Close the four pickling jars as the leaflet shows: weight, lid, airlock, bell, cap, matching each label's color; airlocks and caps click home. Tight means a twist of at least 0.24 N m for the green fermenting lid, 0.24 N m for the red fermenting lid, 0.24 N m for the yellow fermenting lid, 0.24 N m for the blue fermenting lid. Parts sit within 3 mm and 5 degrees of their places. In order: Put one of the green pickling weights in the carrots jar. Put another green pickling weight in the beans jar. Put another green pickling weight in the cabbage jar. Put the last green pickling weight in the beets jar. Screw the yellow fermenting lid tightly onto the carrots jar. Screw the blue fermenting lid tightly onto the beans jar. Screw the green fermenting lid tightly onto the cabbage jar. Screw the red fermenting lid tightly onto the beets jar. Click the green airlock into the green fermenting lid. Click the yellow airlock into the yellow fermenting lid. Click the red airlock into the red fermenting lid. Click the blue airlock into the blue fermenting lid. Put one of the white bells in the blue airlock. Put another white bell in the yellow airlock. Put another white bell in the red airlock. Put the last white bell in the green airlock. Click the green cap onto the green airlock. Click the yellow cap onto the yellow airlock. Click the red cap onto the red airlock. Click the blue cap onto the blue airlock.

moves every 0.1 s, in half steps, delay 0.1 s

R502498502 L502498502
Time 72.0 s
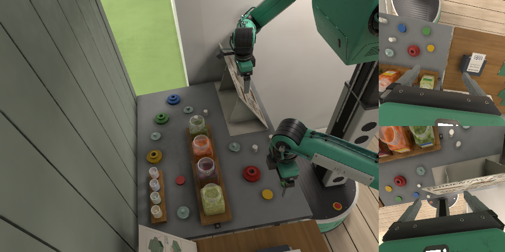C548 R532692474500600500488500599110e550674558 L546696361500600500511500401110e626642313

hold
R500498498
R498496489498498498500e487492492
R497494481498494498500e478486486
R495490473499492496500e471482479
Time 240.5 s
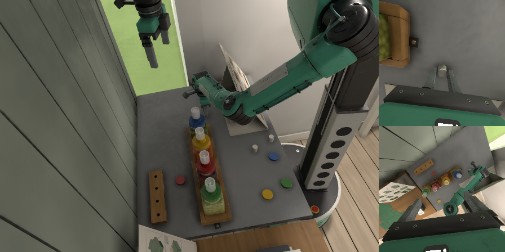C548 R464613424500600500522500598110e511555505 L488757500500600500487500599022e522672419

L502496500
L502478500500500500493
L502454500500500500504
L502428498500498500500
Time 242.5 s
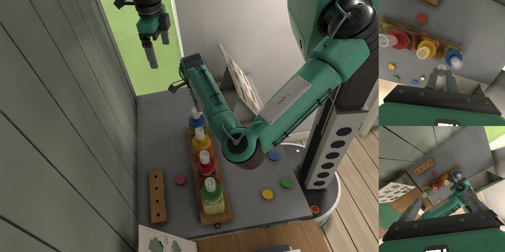C548 R464613424500600500522500598110e511555505 L483696440500600500472500596022e521648355

L496500422500496500500
L499510454
L501518482
L502514496498500500500
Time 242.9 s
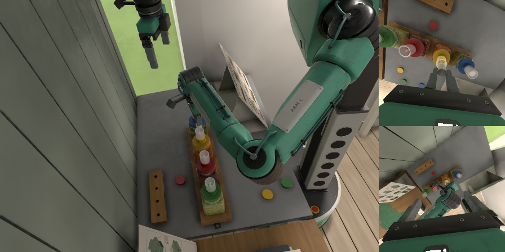C548 R464613424500600500522500598110e511555505 L483698428500600501471499596022e527647346

L502504502
hold
hold
hold
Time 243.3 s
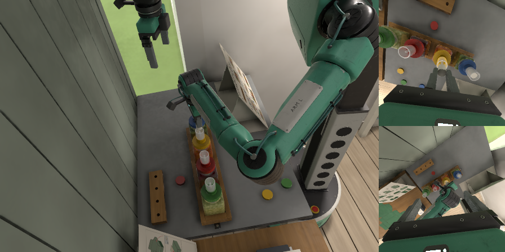C548 R464613424500600500522500598110e511555505 L483699428500600500471500596022e527647346

hold
hold
L502498504
hold
hold
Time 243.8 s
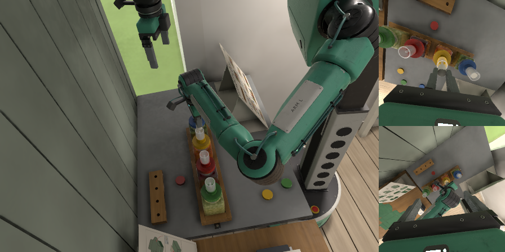C548 R464613424500600500522500598110e511555505 L483699428500600500471500596022e527647346

hold
L502506502
L502518502
L502528502
L502532502
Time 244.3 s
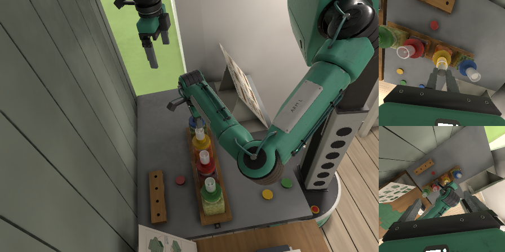C548 R464613424500600500522500598110e511555505 L483702428500600500471500596022e527648347

L504530502
L504524502
L502514502
L502508504
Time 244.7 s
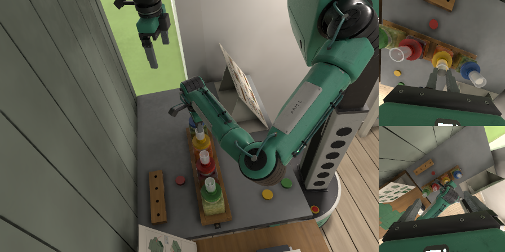C548 R464613424500600500522500598110e511555505 L483708428500600500470500596022e528650347

hold
hold
hold
L502498500500500500514
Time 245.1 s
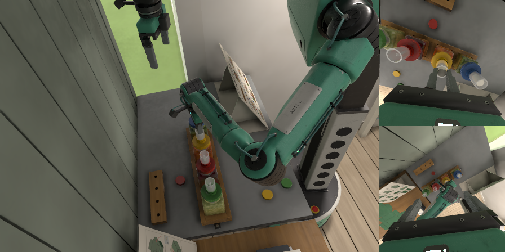C548 R464613424500600500522500598110e511555505 L483709429500600500471500596022e529650347

hold
hold
hold
L510494504
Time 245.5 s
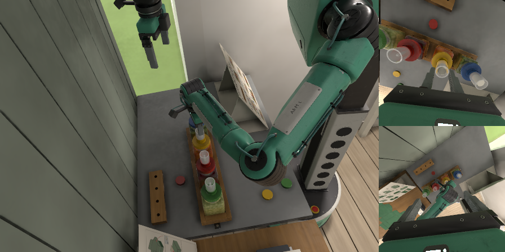C548 R464613424500600500522500598110e511555505 L483709428500600500471500596036e529650347

L520488509
L542494513
L569516520
L593534525
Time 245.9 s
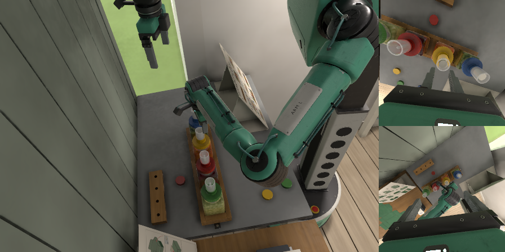C548 R464613424500600500522500598110e511555505 L489708430500600500471500596036e529651347

L607540529
L613542531
L613542531
L611544531
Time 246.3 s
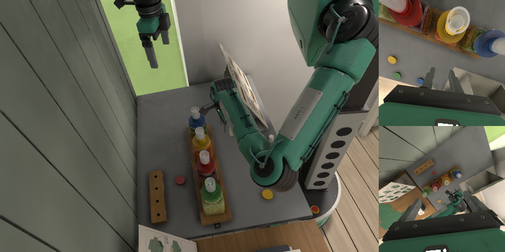C548 R464613424500600500522500598110e511555505 L515719437500600500470500596036e538660347

L613544531
L613544531
L613546531498500500500
L611548531
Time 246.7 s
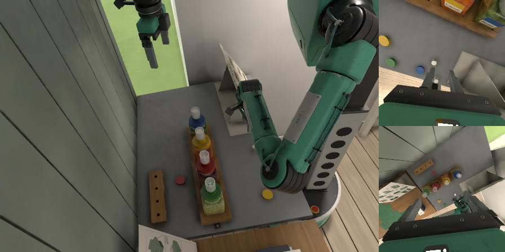C548 R464613424500600500522500598110e511555505 L539729444500600500470500595036e546671351

L611550529
L599550527
L579550522
L554544516
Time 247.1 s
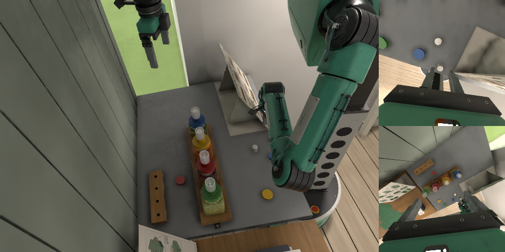C548 R464613424500600500522500598110e511555505 L560740449500600500470500595036e555680357

L526538507
L506526502
hold
hold
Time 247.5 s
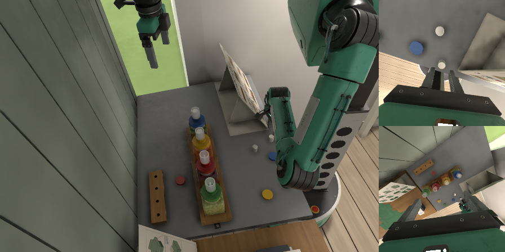C548 R464613424500600500522500598110e511555505 L563746450500600500470500595036e558682358

hold
hold
L502516502500500500503
L502532500
L504540500
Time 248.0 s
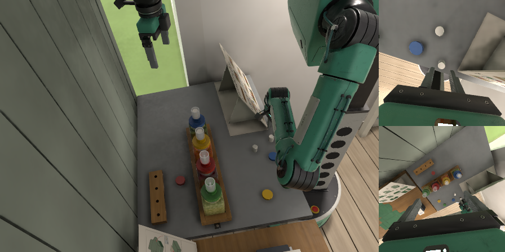C548 R464613424500600500522500598110e511555505 L563748450500600500470500595039e558682358

L502538502
L502530502
L502520500
hold
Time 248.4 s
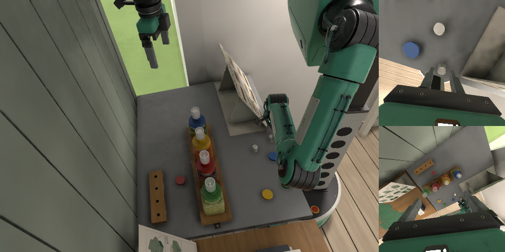C548 R464613424500600500522500598110e511555505 L563756450500600500470500595039e559683359

hold
hold
L502500502500500500478
hold
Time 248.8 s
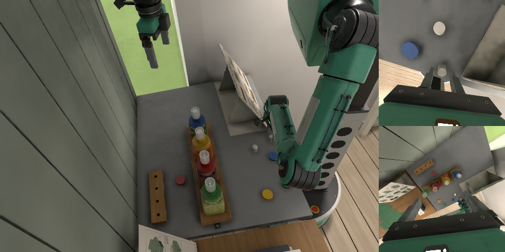C548 R464613424500600500522500598110e511555505 L563756450500600500470500595038e559683359

hold
hold
L498490500
L490472494500500500494
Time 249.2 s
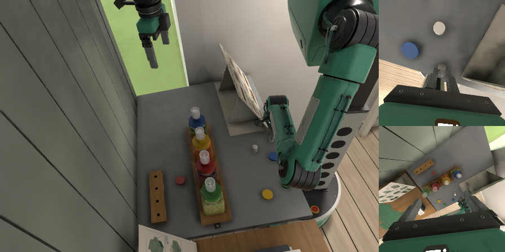C548 R464613424500600500522500598110e511555505 L563756450500600500470500595022e559683359

L474458483
L455450471
L437444460
L427438454
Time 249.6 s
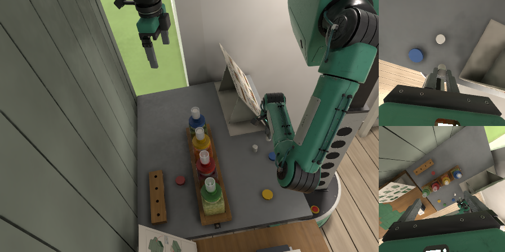C548 R464613424500600500522500598110e511555505 L556747445500600500470500595022e555676351

L423434452
L423434450
L421434450
L421434450
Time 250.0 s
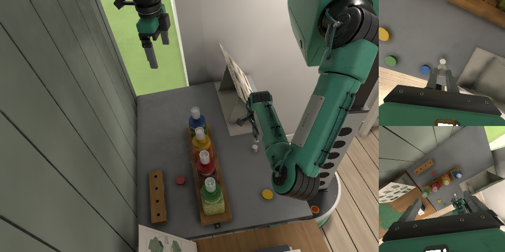C548 R464613424500600500522500598110e511555505 L539733433500600500470500596022e549663341

L423434450
L423434450
L423434450
L423434450
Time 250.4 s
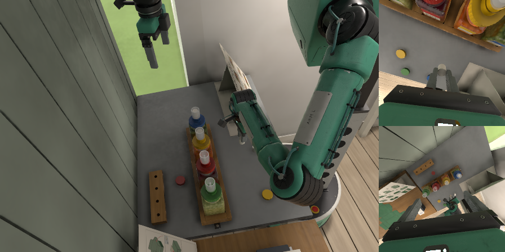C548 R464613424500600500522500598110e511555505 L521719422500600500471500596022e546649332

L423434450
L421436450
L421436450
L420438448
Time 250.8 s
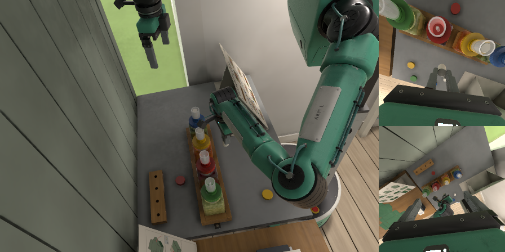C548 R464613424500600500522500598110e511555505 L503705410500600500471500596022e544638327

L425448452
L437464458500500502500
L457486471
L480512487
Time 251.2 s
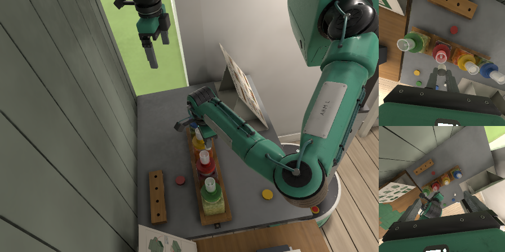C548 R464613424500600500522500598110e511555505 L488696400500600500471500596022e544633325

L496518500
L502510502
hold
hold
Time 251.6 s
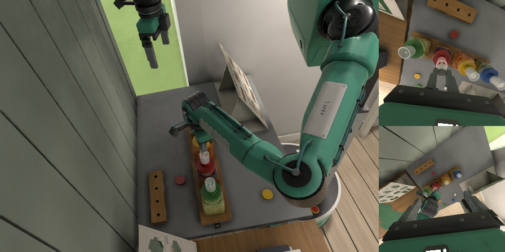C548 R464613424500600500522500598110e511554505 L486699399500600500471500596022e544634326

hold
L504508502
L504518504
L504526504
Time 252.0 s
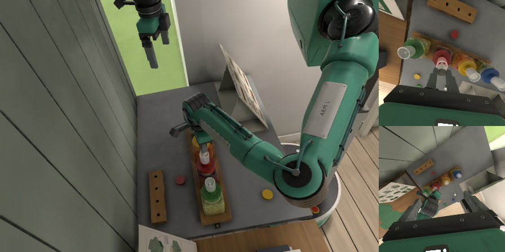C548 R464613424500600500522500598110e511555505 L487701399500600500471500596022e544635326

L502530502
L502528502
L504522502
L502514502
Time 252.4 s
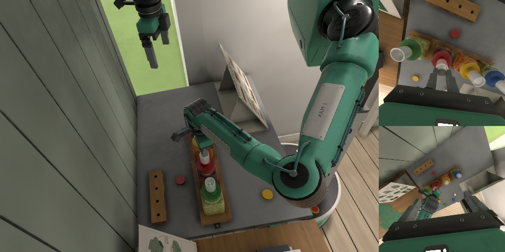C548 R464613424500600500522500598110e511555505 L487707399500600500471500596022e544637327

L502508502
L502504502
hold
hold
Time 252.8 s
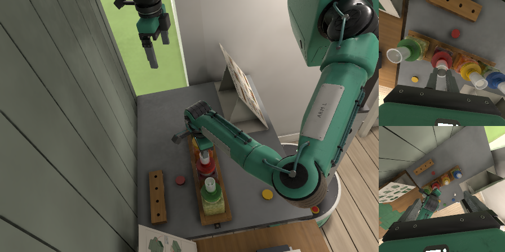C548 R464613424500600500522500598110e511555505 L487709399500600500471500596022e544638327

hold
L504498502500500500514
hold
hold
hold
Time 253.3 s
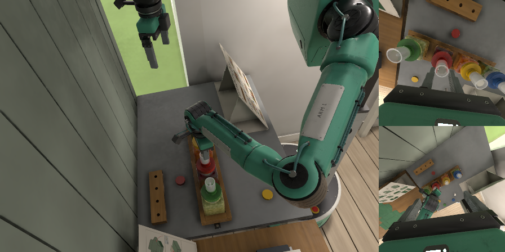C548 R464613424500600500522500598110e511555505 L487709399500600500471500596036e544638327

L506488504
L512474508
L531482523
L557510542
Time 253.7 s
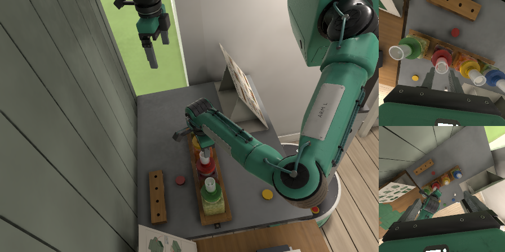C548 R464613424500600500522500598110e511555505 L488706400500600500471500596036e544637327

L576538552
L586554559
L590560563
L590562563
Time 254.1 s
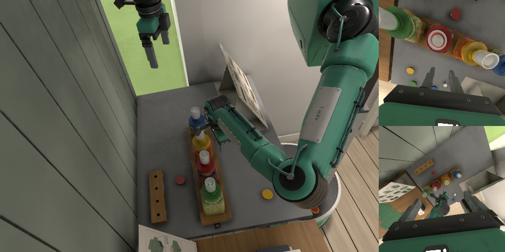C548 R464613424500600500522500598110e511555505 L507717413500600500471500596036e546646330

L588564561
L588564561
L588564561
L590564561
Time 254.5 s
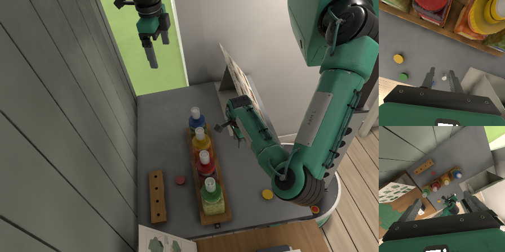C548 R464613424500600500522500598110e511555505 L526731426500600500470500596036e549659337

L582558554
L571550548
L549540533498500500500
L526532517
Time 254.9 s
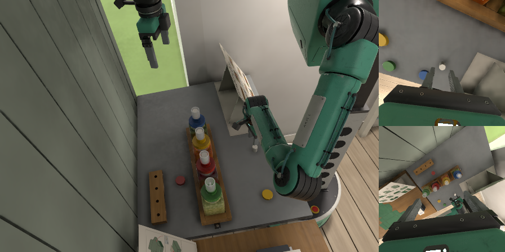C548 R464613424500600500522500598110e511555505 L541743436500600500470500596036e552670346

L510522506
L502510502
hold
hold
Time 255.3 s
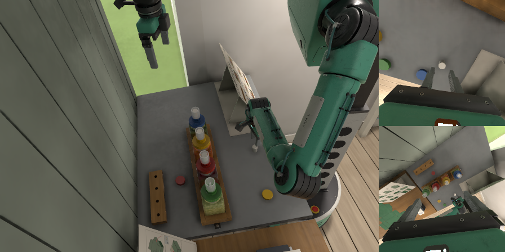C548 R464613424500600500522500598110e511555505 L542746437500600500470500596036e553671347

L502498502
L502508502500500500503
L502524502
L504536502
L504538502
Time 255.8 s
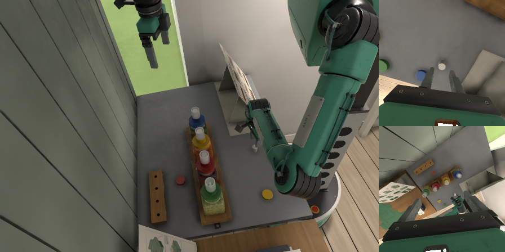C548 R464613424500600500522500598110e511555505 L542749437500600500470500596039e554672348

L502534502
L502526500
L502514500
L502504502
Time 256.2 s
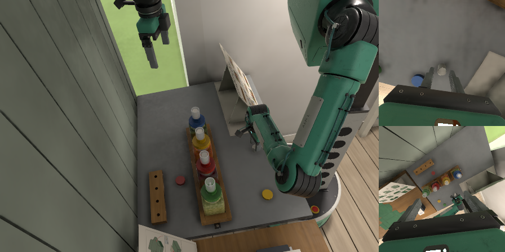C548 R464613424500600500522500598110e511555505 L542756437500600500470500596039e554674349

hold
L502498502
hold
L502498502500500500478
hold
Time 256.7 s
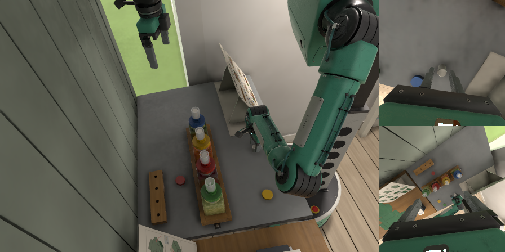C548 R464613424500600500522500598110e511555505 L542757437500600500470500596039e554674349

hold
hold
L498488498
L494472490500500500493
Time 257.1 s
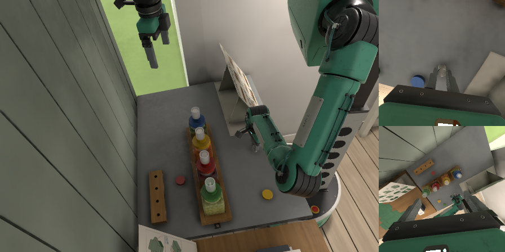C548 R464613424500600500522500598110e511555505 L542756437500600500470500596022e554674349

L481456473500500500504
L465444453
L452436439
L446430428
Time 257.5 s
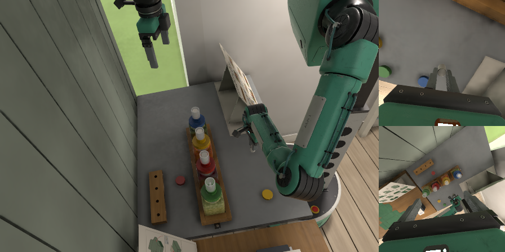C548 R464613424500600500522500598110e511555505 L538748431500600500470500596022e553668343

L442426424
L442426424500500500500
L442426424
L444426424
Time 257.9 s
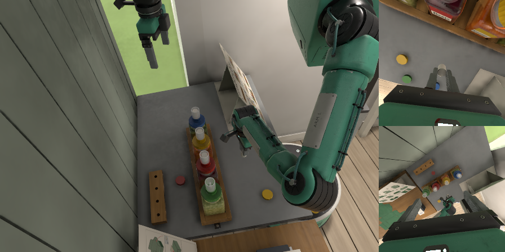C548 R464613424500600500522500598110e511555505 L523731412500600500471500596022e554647326

L444426424
L442426424
L440426424
L442426424
